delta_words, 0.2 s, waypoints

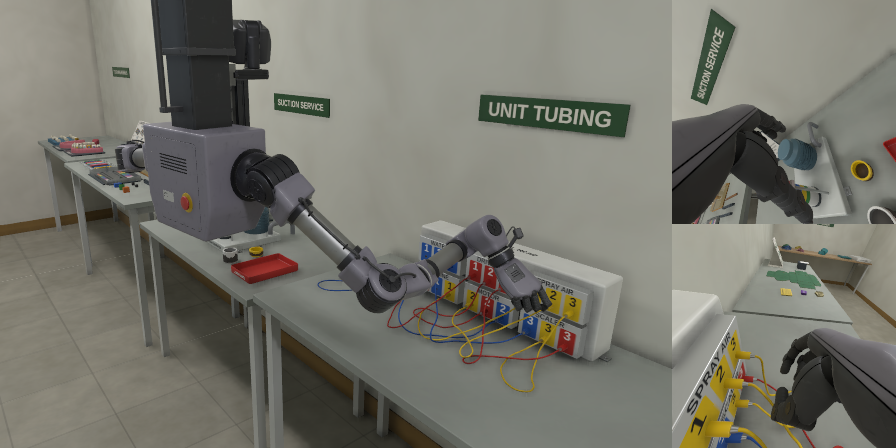R 495 582 1151, 38 90 22, 35 8 -93, 9, tips 16 29 109, 22 63 110, 5 44 74, -11 40 66, -27 38 59. L -353 432 1953, -18 94 30, -59 14 -80, 96, tips 15 12 123, 26 -105 124, 5 -106 125, -16 -106 122, -40 -102 103. Base. Camera 730, 0 31 95, 100 -1 0

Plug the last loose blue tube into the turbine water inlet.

R away 1 tipaway 0 close 1t500500500i500500500m500500500r500500500l500500500 L right 0 B500500500
